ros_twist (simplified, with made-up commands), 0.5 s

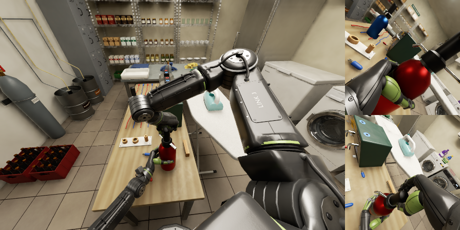R 428 -198 294, 1 0 -100, 26 -97 1, 26, tips 13 25 124, 24 65 126, 5 65 125, -11 43 56, -22 42 51. L 430 -201 116, -8 -99 -9, -100 8 -1, 92, tips 15 11 123, 21 -98 126, 4 -93 127, -13 -94 123, -27 -93 108. Base. Head -29 39. Camera 96 -43 692, 67 -38 -63, -49 -87 0

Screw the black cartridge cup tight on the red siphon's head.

right_twist: {linear: {x: 0.000, y: 0.000, z: 0.000}, angular: {x: 0.01, y: 0.00, z: -0.06}}
right_gripper: {position: 0.011}
right_thumb: {thumb_x: 0.002, thumb_y: 0.000, thumb_z: -0.001}
right_index: {index_x: -0.002, index_y: -0.002, index_z: -0.002}
right_middle: {middle_x: 0.000, middle_y: -0.001, middle_z: -0.002}
right_ring: {ring_x: 0.000, ring_y: 0.000, ring_z: 0.000}
right_little: {little_x: 0.000, little_y: 0.000, little_z: 0.000}
left_twist: {linear: {x: 0.000, y: -0.001, z: 0.000}, angular: {x: 0.00, y: 0.00, z: 0.00}}
left_gripper: {position: 0.077}
left_thumb: {thumb_x: -0.001, thumb_y: -0.003, thumb_z: -0.002}
left_index: {index_x: 0.000, index_y: 0.000, index_z: 0.000}
left_middle: {middle_x: 0.000, middle_y: 0.000, middle_z: 0.000}
left_ring: {ring_x: 0.000, ring_y: 0.000, ring_z: 0.000}
left_little: {little_x: 0.000, little_y: -0.003, little_z: -0.001}
cmd_vel: {linear: {x: 0.000, y: 0.000}, angular: {z: 0.000}}
head: {pan: 0.00, tilt: 0.00}
